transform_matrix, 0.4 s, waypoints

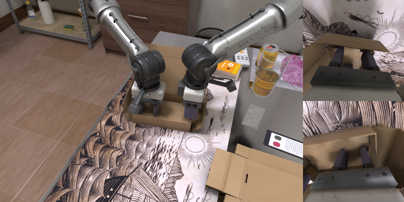R 622 -32 16, 0 0 -100, 9 -100 0, 36. L 614 105 54, 0 0 -100, 100 7 0, 48. Base. Camera 1160 153 605, -68 -22 -70, -31 95 0
right matrix: 0.996 0.088 0.000 0.622 0.088 -0.996 0.001 -0.032 0.000 -0.001 -1.000 0.016; gripper: 0.036
left matrix: -0.068 0.998 0.003 0.614 0.998 0.068 0.000 0.105 0.000 0.003 -1.000 0.054; gripper: 0.048
base: 0.000 0.000 0.000

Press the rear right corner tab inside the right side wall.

right matrix: 0.996 0.089 -0.004 0.620 0.089 -0.996 0.000 -0.032 -0.004 0.000 -1.000 0.025
left matrix: -0.067 0.998 0.004 0.612 0.998 0.067 0.000 0.104 0.000 0.004 -1.000 0.049; gripper: 0.049
